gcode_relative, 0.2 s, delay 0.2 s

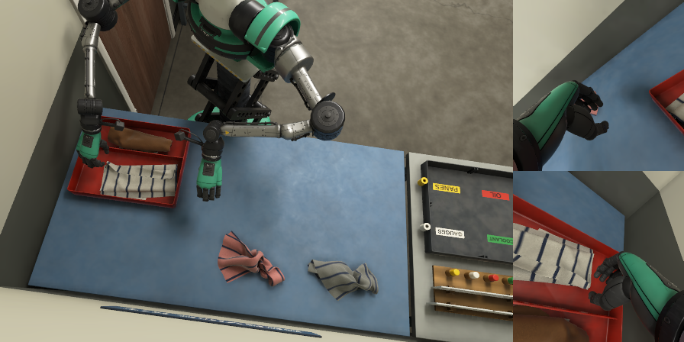R 600 -54 903, -10 -4 -99, 92 37 -10, 28, tips 15 25 124, 21 69 125, 4 69 125, -13 69 122, -28 71 110. L 451 317 979, 8 5 -100, -82 -57 -10, 30, tips 15 -24 124, 21 -69 125, 4 -70 125, -13 -70 121, -28 -72 109. Base. Camera 655 624 2083, -31 -19 -93, -66 75 7

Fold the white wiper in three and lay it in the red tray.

T1 G91 G1 X0.2 Y1.1 Z-4.9 A-0.1 B0.5 C-5.6 S26.1
T1 M100 (thumb) -1.0 -4.0 1.0
T2 G91 G1 X0.0 Y0.0 Z0.0 A0.0 B0.0 C0.0 S30.5
